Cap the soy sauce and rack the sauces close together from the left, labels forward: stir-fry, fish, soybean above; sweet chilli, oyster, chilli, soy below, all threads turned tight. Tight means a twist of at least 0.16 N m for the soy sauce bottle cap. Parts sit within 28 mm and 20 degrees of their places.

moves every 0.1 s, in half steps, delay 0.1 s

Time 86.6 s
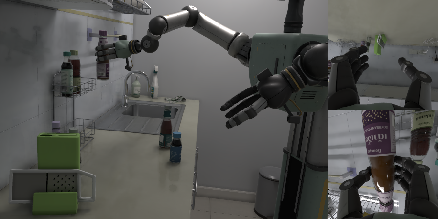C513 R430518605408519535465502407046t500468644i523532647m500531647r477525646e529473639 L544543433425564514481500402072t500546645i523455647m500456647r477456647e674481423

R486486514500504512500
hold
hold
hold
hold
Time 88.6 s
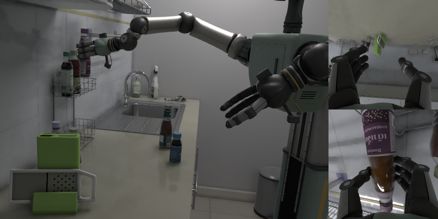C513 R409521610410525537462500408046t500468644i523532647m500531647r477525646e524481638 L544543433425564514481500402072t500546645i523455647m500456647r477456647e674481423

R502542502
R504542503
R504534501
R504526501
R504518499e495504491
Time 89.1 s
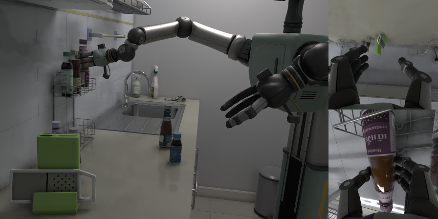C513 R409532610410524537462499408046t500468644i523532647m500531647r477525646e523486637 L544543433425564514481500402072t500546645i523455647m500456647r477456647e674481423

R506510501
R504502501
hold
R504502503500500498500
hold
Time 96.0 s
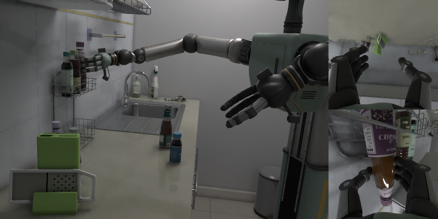C513 R409533600426514434566500425047t500468644i523534646m500533646r477529646e536504664 L544543433425564514481500402072t500546645i523455647m500456647r477456647e674481422

Rt500507499i500495500m500496500r500497500
Rt500499500i500501500m500501500r500501500
R504496501
R504494501i500501500m500501500r500501500
Rt500500499i500501500m500501500r500501500
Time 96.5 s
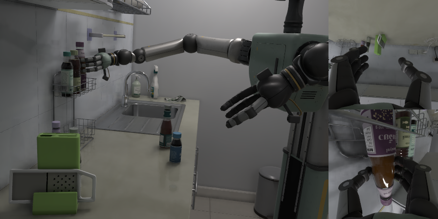C513 R409533600426514434566500425051t500465644i523535647m500534647r477530646e536504664 L544543433425564514481500402072t500546645i523455647m500456647r477456647e674481422

R507496505t500498500i500503500m500503500r500503500
R515496510t500493500i500506500m500506500r500509500
R527496522t500490501i500508500m500507500r500511500
R538496532t500492501i500505500
R545496539t500496501i500502500
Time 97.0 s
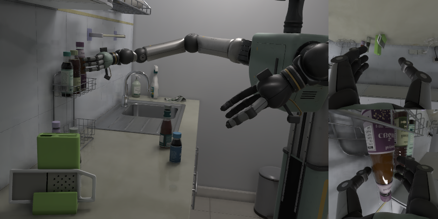C513 R413532603426514434566500425063t500459645i523542647m500540647r477539646e541504669 L544543433425564514481500402072t500546645i523455647m500456647r477456647e674481422

R547496541
R539496534
R529498522
R515498510
hold
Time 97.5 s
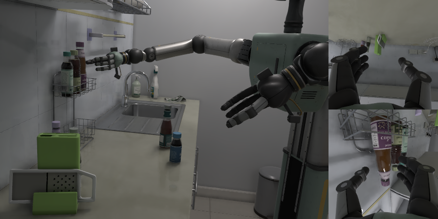C513 R422532612426514434566500425068t500456645i523543647m500542647r477542646e550505676 L545543433425564514481500402072t500546645i523455647m500456647r477456647e674482422

hold
R502498500
R506500501t500498500i500501500m500502500r500502501
R520504503502496500500t500495500i500505500m500506500r500506501
R538514504506490501500t500491500i500508500m500509500r500509500
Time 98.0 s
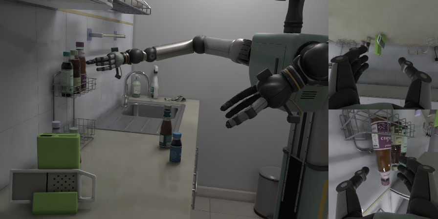C513 R423532612426514434567500425069t500456645i523543647m500542647r477543647e551505677 L544543433425564514481500402072t500546645i523455647m500456647r477456647e674481422

R564526505510484501500t500489500i500511500m500511500r500511500
R586540507512478502500t500490500i500510500m500510500r500509500
R600552509512472502500r500506500
R606558507514470502500i500503500
R604564505516470502500
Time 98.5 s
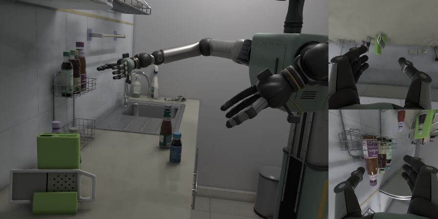C513 R443543613439520423579508439094t500444645i523555647m500555647r477555647e564510684 L545543433425564514481500402072t500546645i523455647m500456647r477456647e674481422

R603568503516470500500
R601570503514468498500
R600570505512468498500
R602568507509464495500
R604568509505458491500
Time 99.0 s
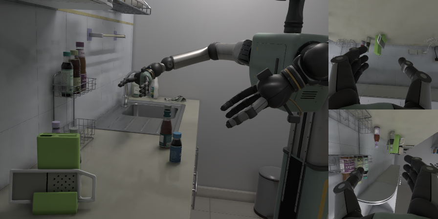C513 R471562614463531412593514465095t500443645i523556647m500556647r477555647e575514688 L544543433425564514481500402072t500546645i523455647m500456647r477456647e674482422

R600568509501454490500
R598570504498452488500
R591570501494454487500
R581564500492456487500
R563550499494466489500
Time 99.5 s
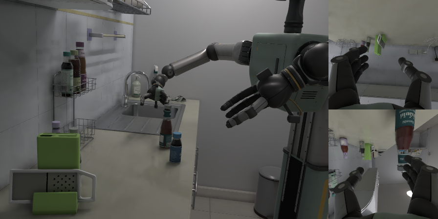C513 R497581616504531405600504505095t500443645i523556647m500556647r477555647e566514685 L544543433425564514481500402072t500546645i523455647m500456647r477456647e673482422

R540532500497478493500
R522516499499488496500
hold
hold
R502498500
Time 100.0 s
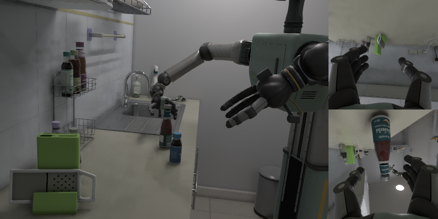C513 R505586615519527406598500520095t500443645i523556647m500556647r477555647e561514683 L544543433425564514481500402072t500546645i523455647m500456647r477456647e674482422

R502500498t500502500i500499500m500499500r500499500
R506502485t500505500i500495500m500496500r500495500
R511506469t500509500i500492500m500492500r500492500
R518510448t500510500i500490500m500490500r500490500
R522512432t500508500i500489500m500489500r500489500
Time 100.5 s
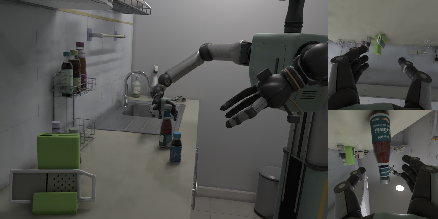C513 R507588609519527406598500520082t500450645i523549647m500549647r477549647e561515683 L544543433425564514481500402072t500546645i523455647m500456647r477456647e674482422

R519510436t500506500i500488500m500489500r500488500
R515508450t500505500i500488500m500488500r500488500
R508504471500500502500t500506500i500488500m500488500r500488500
Rt500507500i500488500m500488500r500488500
R502498498t500508500i500488500m500488500r500488500
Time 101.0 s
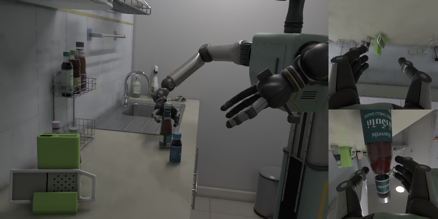C513 R510590598519528406598500520057t500458645i523532647m500533647r477532647e560516682 L544543433425564514481500402072t500546645i523455647m500456647r477456647e674482422

Rt500510500i500488500m500488500r500488500
Rt500511500i500489500m500488500r500489500
Rt500512500i500501500m500494500r500494500
Rt500501499i500499499r500499499
Rt500509497i500490497m500496498r500496498
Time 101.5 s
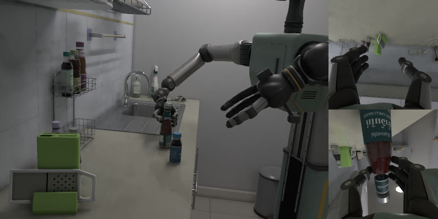C513 R510590598519528406598500520036t500468646i523527648m500521647r477519647e560516682 L544543433425564514481500402072t500546645i523455647m500456647r477456647e674482422

Rt500519494i500482495m500489496r500491497
Rt500527490i500479493m500485494r500487495
Ri500480494r500490496
R502500502t500527490i500479493m500485495r500491497
hold
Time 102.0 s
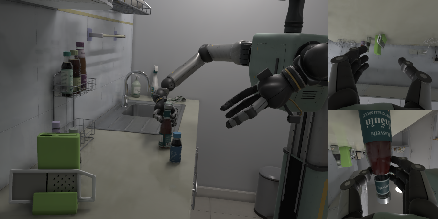C513 R509590598519528406598500520032t500469644i523525647m500519646r477514644e560516682 L544543433425564514481500402072t500546645i523455647m500456647r477456647e674482422

hold
R502490500
R500478500500502500500
R487460492497508504500
R474452484497514508500
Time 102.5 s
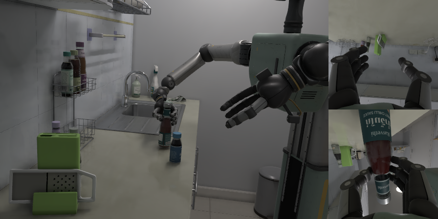C513 R508586597516527405599501517032t500470644i523525647m500519646r477513645e563515684 L544543433425564514481500402072t500546645i523455647m500456647r477456647e674482422

R453454475494524513500
R434462464491536519500
R425470457489542521500
R422476454489546521500
R424480453487548518500
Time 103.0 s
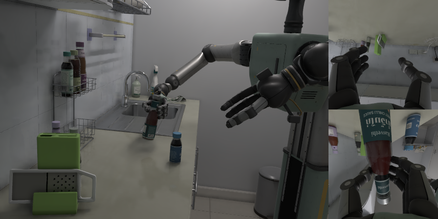C513 R490578587482520404598516485032t500470644i523525647m500519646r477513645e564517684 L544543433425564514481500402072t500546645i523455647m500456647r477456647e674482422

R428484451485548518500
R432486452485548520500
R436486452487548520500
R440488455487548518500
R444488457485548518500
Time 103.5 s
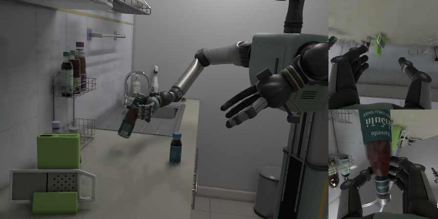C513 R470574575441503419578526444032t500470644i523525647m500519646r477513645e553525677 L544543433425564514481500402072t500546645i523455647m500456647r477456647e674481422

R447484460485548518500
R449482464486550516500e440564429
R450478468486550516500e441566419
R450476468486548516500
R450474470486546514500
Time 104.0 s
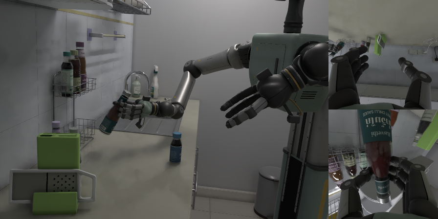C513 R455570567413483453542525413032t500470644i523525647m500519646r477514645e538541659 L544543433425564514481500402072t500546645i523455647m500456647r477456647e674482422

R453474473486542512500
R465478479491532509500e481560420
R476484486495522507500t500525492i500478493r500490496e494546445
R490490497497512504500
hold
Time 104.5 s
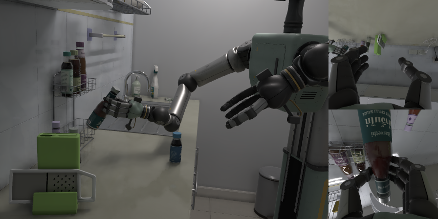C513 R446565562406475478518519403032t500470644i523525647m500519646r477514645e534554642 L544543433425564514481500402072t500546645i523455647m500456647r477456647e674482423

R502496502
hold
R500496500
R490496501499500504500e503510492
R475496502501500508500e506518489
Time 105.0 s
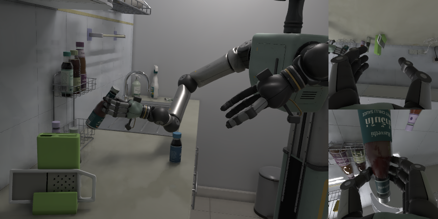C513 R444565562406474478517519403032t500470644i523525647m500519646r477514645e534555641 L544543433425564514481500402072t500546645i523455647m500456647r477456647e674482422

R457498506501500510500
R442498508500500512500
R438500507498498514500
R442510508498498512500
R457520506501500508500
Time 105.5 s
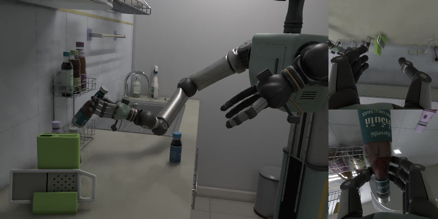C513 R430567564409464478516520403032t500470644i523525647m500519646r477514645e533558633 L544543433425564514481500402072t500546645i523455647m500456647r477456647e674482422

R469532506501500504500
R475540504
R475542504500500502500
R477540503
R477536503501500496500
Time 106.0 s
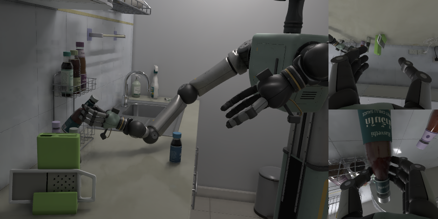C513 R421578564410463477516520403032t500470644i523525647m500519646r477514645e533565621 L544543433425564514481500402072t500546645i523455647m500456647r477456647e674482423

R477526503498500486500
R477514505497502477500r500489495
R477506505496502469500e486466540
R477502505497500463500e483456550
R477500505495500463500e485456548
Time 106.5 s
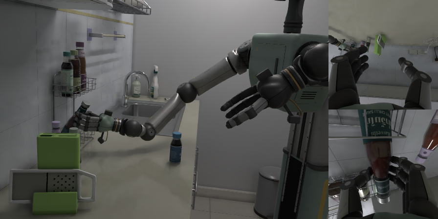C513 R414584565404484479519514403032t500470644i523525647m500519646r477513645e531560627 L544543433425564514481500402072t500546645i523455647m500456647r477456647e674481423

R475498504495500463500e486462538
R473492502497500463500
R473488502497500463500
R477490503497500465500
R479492503496500469500
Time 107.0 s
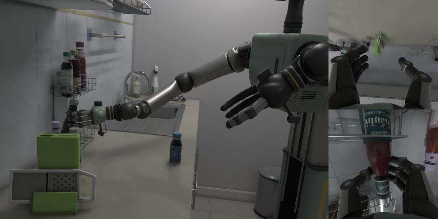C513 R407584565404517479522503403032t500470644i523524647m500519646r477513645e528550635 L544543433425564514481500402072t500546645i523455647m500456647r477456647e674481423

R485498504497500477500
R493504503498498488500
R500506502
R502502502500500498500
hold
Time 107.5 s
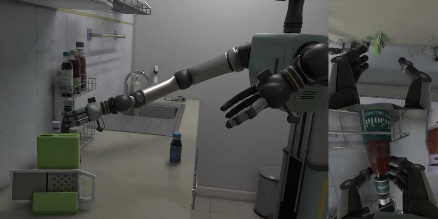C513 R404585565406528478523499403032t500469644i523524647m500519646r477513644e527548634 L544543433425564514481500402072t500546645i523455647m500456647r477456647e674481423

hold
hold
hold
R502502500t500513497i500489497m500493498r500495498
R504500501t500501500i500500501m500500501r500499500
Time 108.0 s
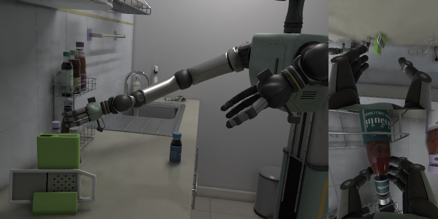C513 R404585565406528478522499403032t500469644i523524647m500519646r477513644e527548634 L544543433425564514481500402072t500546645i523455647m500456647r477456647e674481423

Rt500499500i500501500m500501500r500501500
R502498502
Ri500501499m500501499r500501499
R502496502t500500499m500501500r500501500
R510494503t500496500i500505500m500505500r500506500
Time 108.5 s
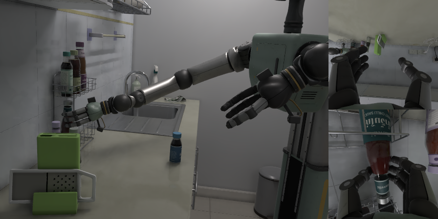C513 R404585565407528478523499403037t500467645i523527647m500521646r477515644e527548634 L544543433425564514481500402072t500546645i523455647m500456647r477456647e674482422

R518492505t500491500i500510500m500512500r500515501
R533492509t500488500i500511499m500516500r500521501
R547492511t500492500r500518501
R556492516t500497500i500504500r500511501
R557490514r500505501e518492541
